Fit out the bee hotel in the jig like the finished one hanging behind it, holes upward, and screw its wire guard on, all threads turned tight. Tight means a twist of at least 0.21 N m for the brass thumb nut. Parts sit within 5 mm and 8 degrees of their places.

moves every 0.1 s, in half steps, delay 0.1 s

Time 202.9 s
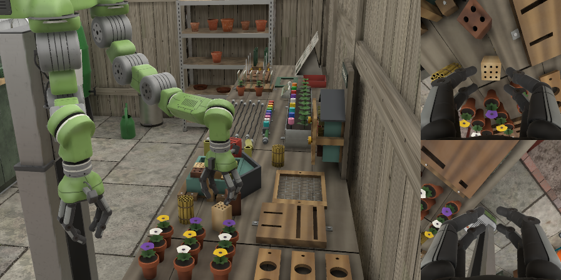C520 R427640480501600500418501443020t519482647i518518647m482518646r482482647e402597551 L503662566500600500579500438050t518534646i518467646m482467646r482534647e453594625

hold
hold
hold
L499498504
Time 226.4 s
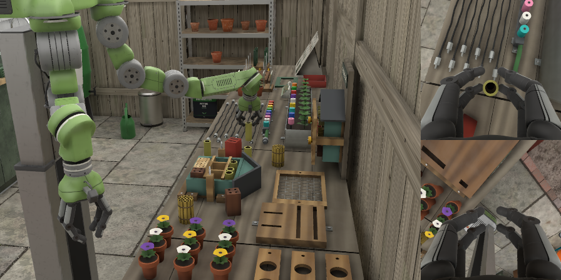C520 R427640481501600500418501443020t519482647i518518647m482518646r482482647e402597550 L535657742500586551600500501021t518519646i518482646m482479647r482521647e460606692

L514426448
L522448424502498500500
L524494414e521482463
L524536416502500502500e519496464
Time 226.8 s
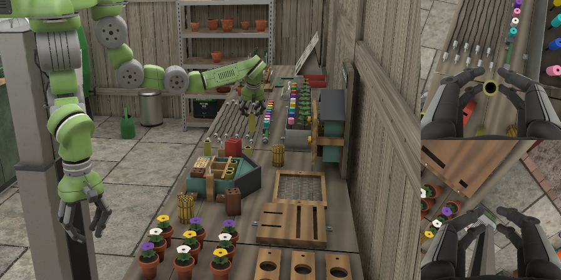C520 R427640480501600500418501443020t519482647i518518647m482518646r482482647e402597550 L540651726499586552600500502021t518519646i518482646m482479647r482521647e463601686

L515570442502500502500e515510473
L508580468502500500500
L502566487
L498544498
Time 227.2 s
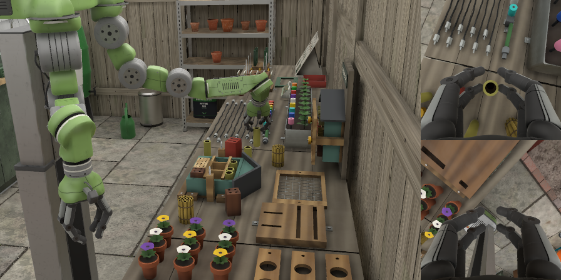C520 R427640480501600500418501443020t519482647i518518647m482518646r482482647e402597550 L542666719499585553600500502021t518519646i518482646m482479647r482521647e465604682

L498520502
hold
hold
hold
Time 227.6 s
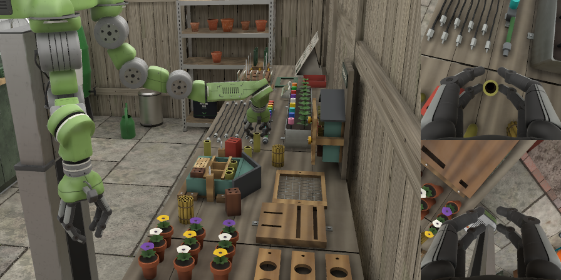C520 R427640480501600500418501443020t519482647i518518647m482518646r482482647e402597550 L542667720499585553600500502021t518519646i518482646m482479647r482521647e465605682

L498500500
hold
L498504500
L498508500
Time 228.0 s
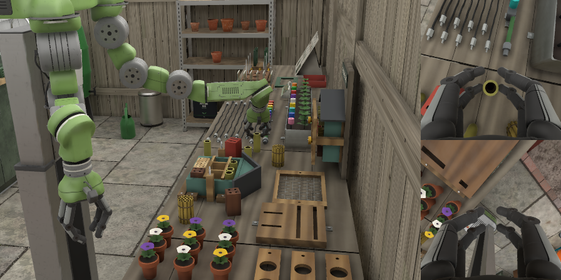C520 R427640480501600500418501443020t519482647i518518647m482518646r482482647e402597550 L542668719499585553600500502021t518519646i518482646m482479647r482521647e465605682

L496510501
L498508500
L498506502
L498504502
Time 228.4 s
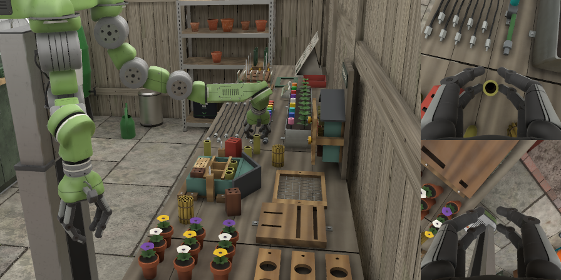C520 R427640480501600500418501443020t519482647i518518647m482518646r482482647e402597550 L542670719499585553600500502021t518519646i518482646m482479647r482521647e466606682

L498504500
hold
L498502498
L498504498
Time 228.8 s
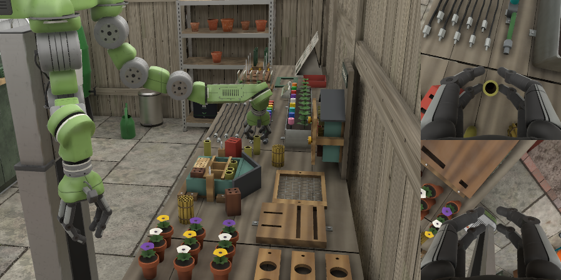C520 R427640480501600500418501443020t519482647i518518647m482518646r482482647e402597550 L542671719499585553600500502021t518519646i518482646m482479647r482521646e466606682

hold
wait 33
Lt500501500i500499500
Lt500504501i500496501m500499500r500501500
Lt500508501i500492501m500494500r500506500
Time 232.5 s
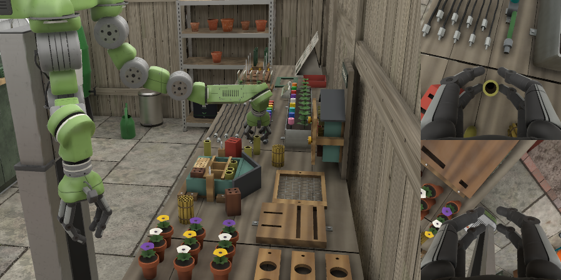C520 R427640480501600500418501443020t519482647i518518647m482518646r482482647e402597550 L542671719499585553600500502024t518520646i518480646m482479647r482522647e466606682

Lt500509500i500491500m500493500r500507500
Lt500506500i500493500m500494500r500506500
hold
hold
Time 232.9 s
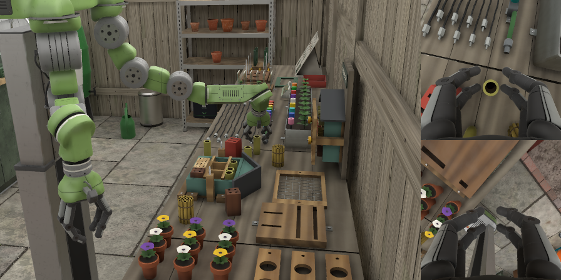C520 R427640480501600500418501443020t519482647i518518647m482518646r482482647e402597550 L542671719499585553600500502041t518529647i518472647m482471647r482529647e466606682

hold
L498494500
L498480500
L498468502492500500500
L497466505467496498500
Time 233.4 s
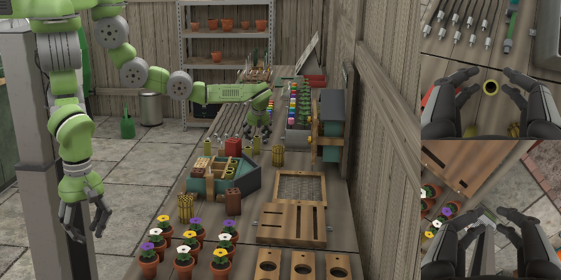C520 R427640480501600500418501443020t519482647i518518647m482518646r482482647e402597550 L542668719499585552600500502041t518529647i518471647m482471647r482529647e465605683

L496474509447492498500
L497478515436492498500
L497482517440494498500
L497488515456496496500
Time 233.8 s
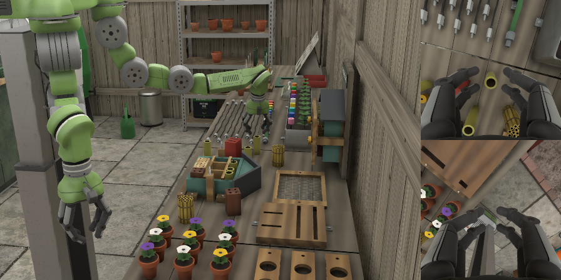C520 R427640480501600501418501443020t519482647i518518647m482518646r482482647e402597550 L541663720499599517600500507041t518529647i518471647m482471647r482529647e467600694

L496494511473496497500
L497498505487498498500
hold
hold
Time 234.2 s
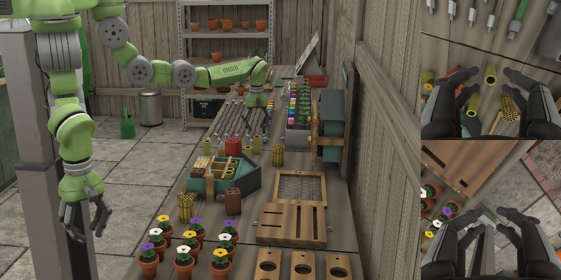C520 R427640481501600500418501443020t519482647i518518647m482518646r482482647e402597550 L541663721500600500600500508041t518529647i518471647m482471647r482529647e467599698

hold
L498506500
L498516500
L498528498
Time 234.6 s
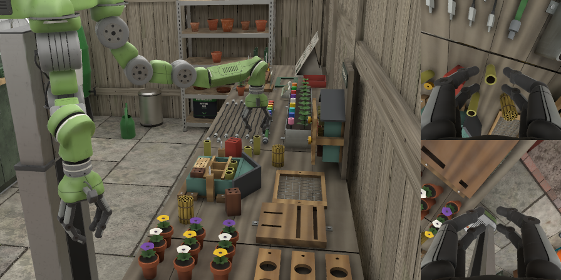C520 R427640480501600500418501443020t519482647i518518647m482518646r482482647e402597550 L541664721500600500600500508041t518529647i518471647m482471647r482529647e467599698

L498534498
L498530500
L498520500
L498510500
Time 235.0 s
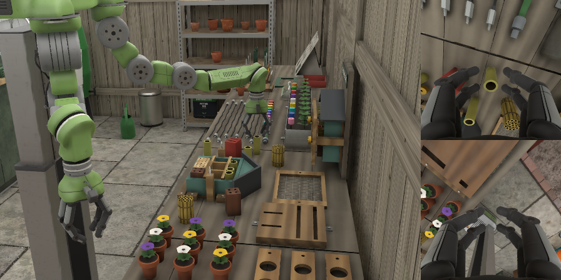C520 R427640480501600500418501443020t519482647i518518647m482518646r482482647e402597550 L541671720500600500600500508041t518529647i518471647m482471647r482529647e468601698

hold
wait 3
Lt500497500i500503500m500503500r500497500
Lt500492500i500508500m500509500r500492500
Lt500496500i500502500m500503500r500497500
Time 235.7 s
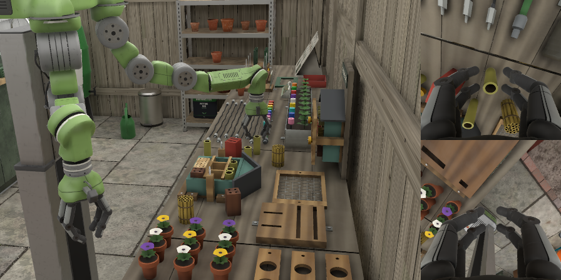C520 R427640480501600500418501443020t519482647i518518647m482518646r482482647e402597550 L542671720500600500600500508038t518527647i518473647m482473647r482527647e468601698

Lt500495499i500507498m500507498r500493498
Lt500498500i500502500m500502500r500498500
Lt500495500i500504500m500504500r500496500
Li500503501m500499501r500502501
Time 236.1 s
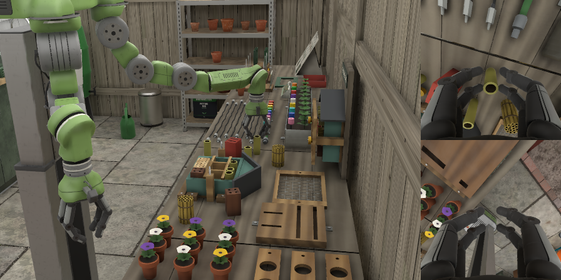C520 R427640480501600500418501443020t519482647i518518647m482518646r482482647e402597550 L542671720500600500600500508025t518520646i518479646m482478646r482522646e468601698

Lt500497500i500504500
Lt500498499i500503499m500505499r500496499
Lt500494498i500509497m500513497r500487497
Lt500490496i500514495m500518494r500481494
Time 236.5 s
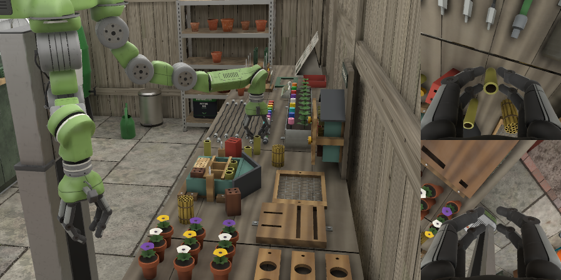C520 R427640480501600500418501443020t519482647i518518647m482518646r482482647e402597550 L542671720500600500600500508018t518517646i518483646m482480647r482522646e468601698

Lt500491497m500517494r500482494
L496496501t500495498
L496486501t500508503i500490504m500503500r500496500
L498470500t500509504i500489505
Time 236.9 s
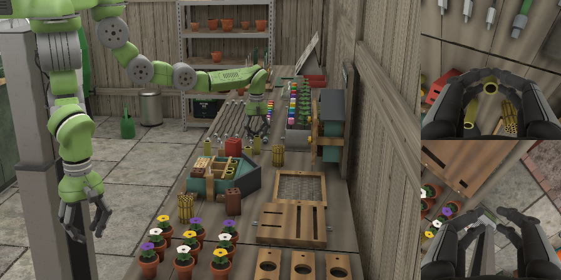C520 R427640481501600500418501443020t519482647i518518647m482518646r482482647e402597550 L541671720500600500600500508000t518508643i518494642m482480647r482520646e467601698

L497442496500502500500m500504500r500495500
L494422489500504500500m500506499r500494499
L489412474500506500500m500507498r500493499
L483412456500508500500m500508498r500492498
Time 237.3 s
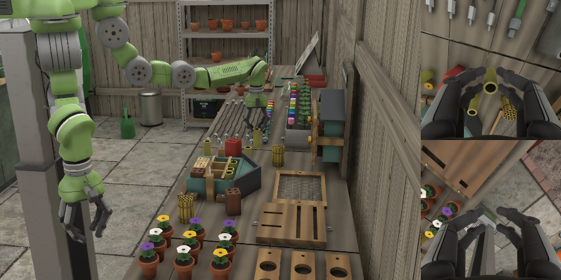C520 R427640481501600500418501443020t519482647i518518647m482518646r482482647e402597550 L540656718501600500600499506017t518517647i518483647m482479648r482520648e466598696

L475426436500508500500
L470446420498508502500m500509498r500491498
L467468409498508502500m500509497r500491497
L466484403500508502500m500510497r500490497
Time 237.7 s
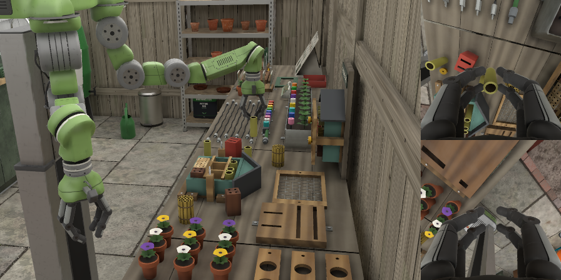C520 R427640480501600500418501443020t519482647i518518647m482518646r482482647e402597550 L535643702501600500600499500017t518517647i518483647m482480648r482520648e460596689

L464494403500510502500
L464498401498510502500m500511496r500489496
L464500403498510500500m500512496
L464500403498510500500r500488496
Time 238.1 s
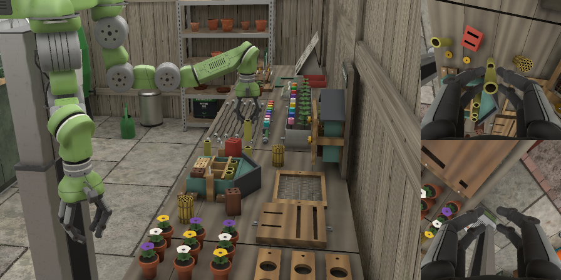C520 R427640480501600500418501443020t519482647i518518647m482518646r482482647e402597550 L528643680501600501600499493017t518517647i518483647m482480648r482520648e452599680

L464500403498510502500m500513496
L464500403498508502500m500513495r500487495
L464500403500508500500m500514495
L465502405500508500500r500486495
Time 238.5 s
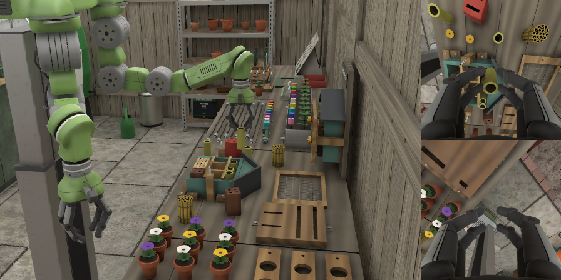C520 R427640480501600500418501443020t519482647i518518647m482518646r482482647e402597550 L520643659501600501599499486017t518517647i518483647m482480647r482520647e447601672

L466506411498506500500m500515495
L470508420498504500500r500485495
L479512445m500516494r500484494
L488512470498502500500
